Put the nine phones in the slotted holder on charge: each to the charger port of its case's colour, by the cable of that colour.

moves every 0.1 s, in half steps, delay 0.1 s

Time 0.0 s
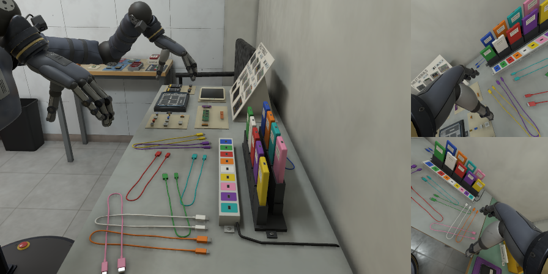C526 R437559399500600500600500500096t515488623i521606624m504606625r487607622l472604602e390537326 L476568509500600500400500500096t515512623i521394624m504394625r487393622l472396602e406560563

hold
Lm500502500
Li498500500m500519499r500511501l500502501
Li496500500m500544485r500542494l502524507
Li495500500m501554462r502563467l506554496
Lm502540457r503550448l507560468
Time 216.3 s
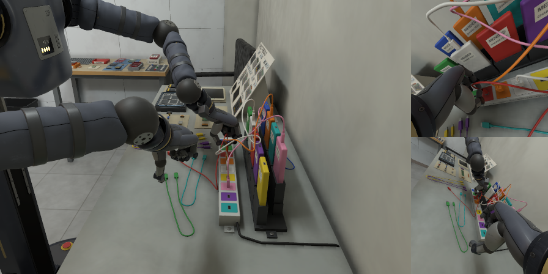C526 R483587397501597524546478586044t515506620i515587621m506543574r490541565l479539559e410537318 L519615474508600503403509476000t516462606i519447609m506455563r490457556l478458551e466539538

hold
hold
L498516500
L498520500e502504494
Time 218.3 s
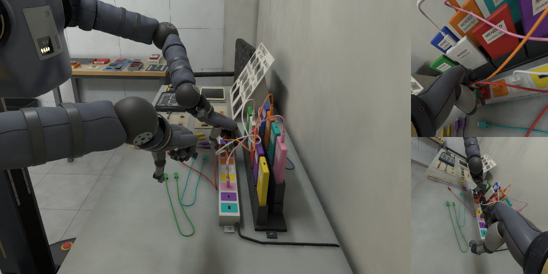C526 R483587397501597524546478586044t515506620i515587621m506543574r490541565l479539559e410537318 L518618474508600503403509476008t517468604i518434607m506457572r490459562l479460558e465540537

L498478506t500504500i500500501r500500502
L494462508t500498499i500502500r500500502
L488452510t500496499r500500502e501470518
L482446515e499464524
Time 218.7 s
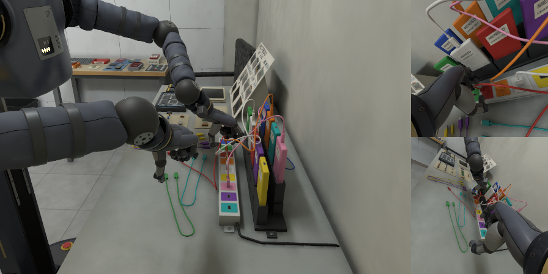C526 R483587397501597524546478586044t515506620i515587621m506543574r490541565l479539559e410537318 L517613475508600503403509477017t517476607i517432608m506457574r490459564l479461560e465536540

L475442521
L467442531500512502500
L461438537500526504500
L455436545500540504500
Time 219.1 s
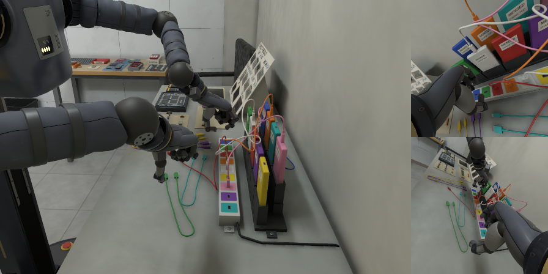C526 R483587397501597524546478586044t515506620i515587621m506543574r490541565l479539559e410537318 L511600480508600503402508482015t518474606i517432608m506457574r490460565l479461560e461528551

L452438552500550504500e435440594
L450450560500554506500
L448462564500556506500
L446478570500556508500
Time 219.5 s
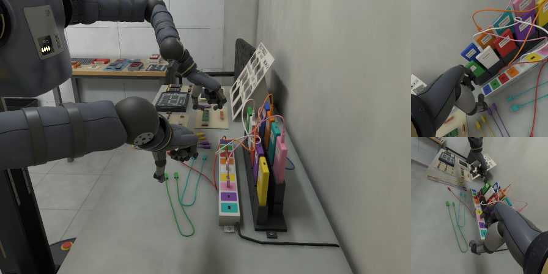C526 R483587397501597524546478586044t515506620i515587621m506543574r490541565l479539559e410536318 L501588492505600501402505518015t518474606i517432608m506457574r490460565l479461560e445517571

L446490574500554506500
L452498572500546506500
L458502563500538504500
R500500500 L470504547500526502500
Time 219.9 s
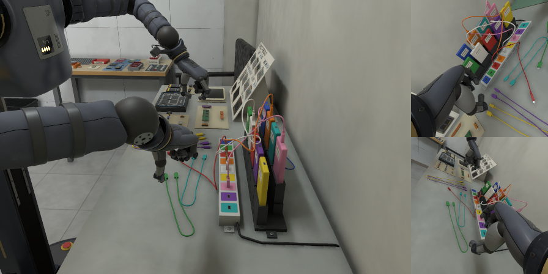C526 R483587397501597524546478586044t515506620i515587621m506543574r490541565l479539559e410536318 L490586506501600500414501552015t518474606i517432608m506457574r490460565l479461560e423514584

L479504533500516502500
L489504518
hold
hold
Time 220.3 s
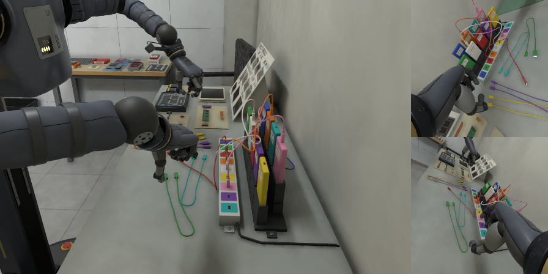C526 R483587397501597524546479586044t515506620i515587621m506543574r490541565l479539559e410536318 L486587513501600499420501560015t518474606i517432608m506457574r490460565l479461560e417514586

hold
B501500505
B504500518
L500500502 B508500537
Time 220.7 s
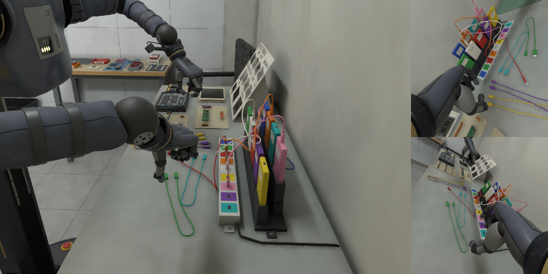C526 R484587398501597524545478587044t515506620i515587621m506543574r490541565l479539559e413536319 L486587513500600500420500559015t518474606i517432608m506457574r490460565l479461560e416514587

R502500504500498500500 B512501553
L502502504 B514501561
R504500504 B514501561
B512501553
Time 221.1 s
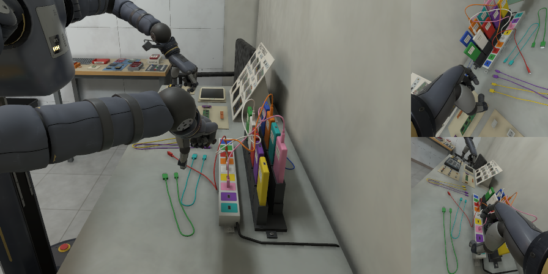C526 R496587416497597524530478593044t515506620i515587621m506543574r490541565l479539559e441537328 L480587531500600500411500546015t518474606i517432608m506457574r490460565l479461560e398514592

R498500498 B509500540
B505500522
R497500495
L501498496
